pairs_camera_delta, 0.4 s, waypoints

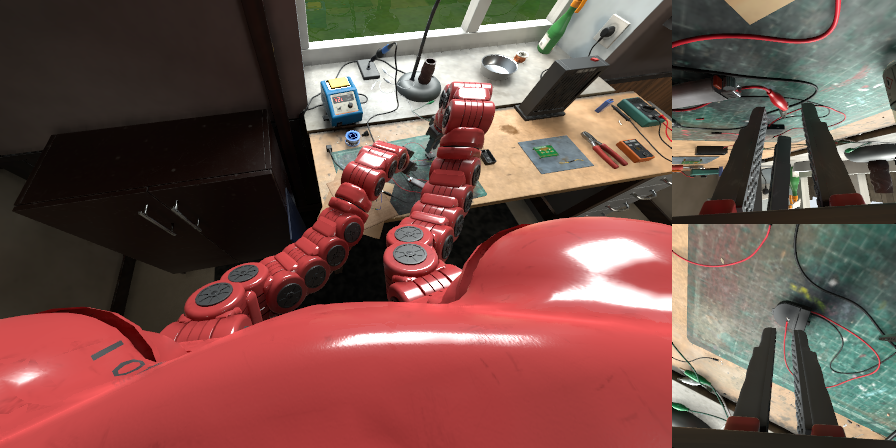R 327 -261 768, 13 16 98, -85 53 3, 14. L 246 -197 747, 51 -14 85, -70 -64 32, 30. Camera 590, 0 -45 -89

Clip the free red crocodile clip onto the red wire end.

R: position x=+0 y=+0 z=+0 rotation rx=+0.1 ry=+0.3 rz=-0.3 grip=-5 | L: position x=+0 y=+0 z=+0 rotation rx=-0.1 ry=+0.1 rz=+0.1
